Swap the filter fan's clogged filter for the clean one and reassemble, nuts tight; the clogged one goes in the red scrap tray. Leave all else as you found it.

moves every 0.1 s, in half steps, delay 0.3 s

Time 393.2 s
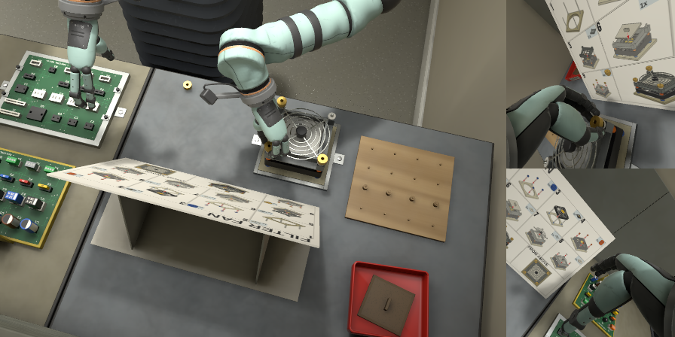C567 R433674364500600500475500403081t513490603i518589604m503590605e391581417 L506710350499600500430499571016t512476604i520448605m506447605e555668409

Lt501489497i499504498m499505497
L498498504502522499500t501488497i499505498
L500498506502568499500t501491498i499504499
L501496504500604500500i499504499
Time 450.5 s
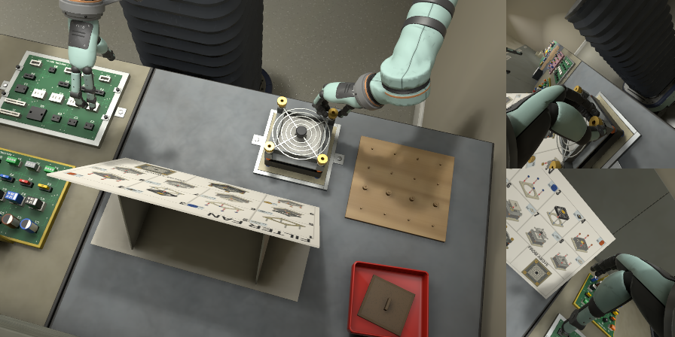C567 R434674364500600500475500403081t513490603i518589604m503590605e391581417 L538711369499600499594501466016t515476604i520448605m506448606e580647425

L497494503497448503500i500499500m500499500
L496496498498484501500t499499500i500498501m500498500
Lt499500500
hold
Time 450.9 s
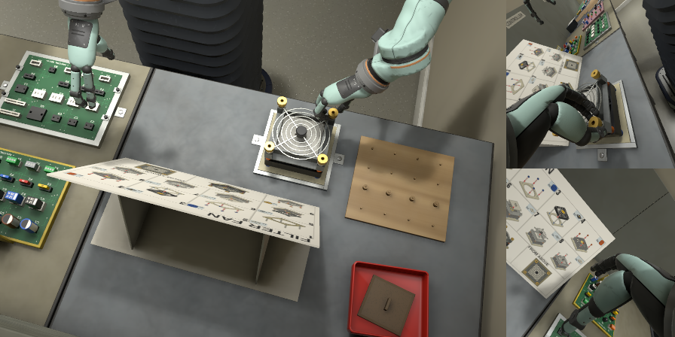C567 R434674364500600500475500403081t513490603i518589604m503590605e391581417 L538711370501600500594499535020t514478604i520446605m506445606e587640437

Li500505500m500506500
L501496504501500502500t499499500i500506500
L503496503501510502500i500506500m500506500
L500498503500540500500i500506500m500507499
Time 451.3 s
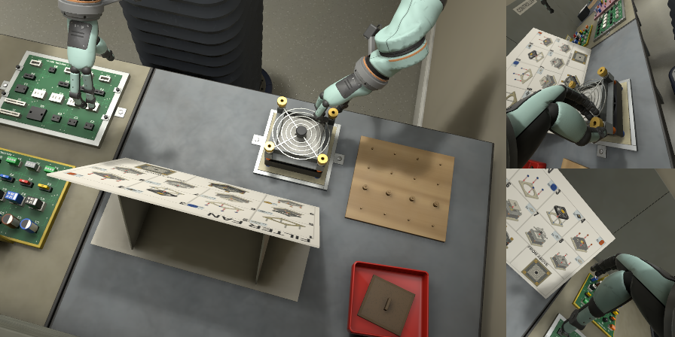C567 R433674364500600500475500403081t513490603i518589604m503590605e391582417 L538711369500600499591500541022t514478605i520444606m506443606e587640438

L498498501500566497500t500498499i500502499m500503498
L498498501500580497500t500491498i499505498m499505497
L500496503500582500500t501483495i498507497m499507496
L500494503500578500500t501478493i498511496m499509496
